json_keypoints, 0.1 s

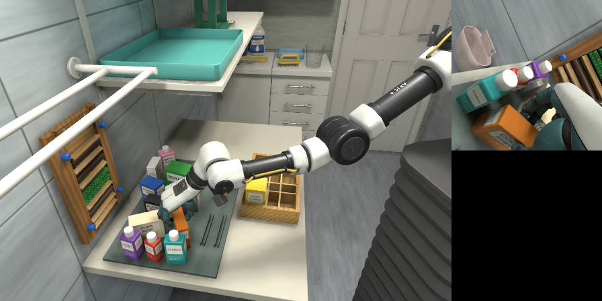R 698 -204 85, 4 -22 -98, 98 17 0, 29, tips 15 23 124, 24 67 126, 7 67 125, -10 40 66, -21 39 60. Base. Camera 657 422 696, -13 -83 -54, -99 17 -2
{"arm": {"points": [692.8, -177.8, 202.5, 674.0, -207.8, 85.3, 721.8, -199.4, 85.5], "thumb": [15.0, 23.2, 124.3], "index": [23.7, 66.5, 125.5], "middle": [6.5, 66.8, 125.4], "ring": [-10.2, 40.5, 66.3], "little": [-21.1, 39.2, 59.9]}, "base": [0.0, 0.0, 0.000]}

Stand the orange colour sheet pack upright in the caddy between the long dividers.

{"arm": {"points": [692.7, -178.0, 202.4, 682.2, -206.6, 85.3, 713.2, -201.1, 85.4], "thumb": [17.0, 42.2, 119.3], "index": [22.7, 61.5, 123.5], "middle": [5.5, 61.8, 122.5], "ring": [-10.2, 40.5, 63.3], "little": [-21.1, 39.2, 57.9]}}
